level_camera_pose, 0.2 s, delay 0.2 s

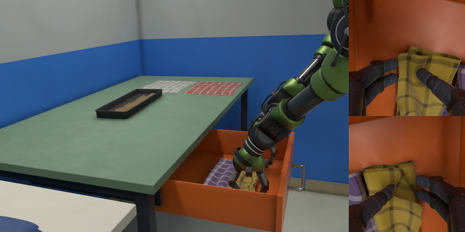R 286 519 1124, 2 100 0, 89 -2 -45, 26, tips 0 -22 146, 12 20 147, -12 21 147. L 193 520 888, 2 100 -1, -96 2 29, 26, tips 0 22 146, 12 -20 146, -12 -21 147. Base. Camera 1204, -1 28 96, 100 5 0
R572630531502600500589498455026t500500500i500500500m500500500 L548630472502600499404502529026t500500500i500500500m500500500 B500500500

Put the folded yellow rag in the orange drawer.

R577629529519598492587480456027i500501500 L553629470519598492406521528026i500499500
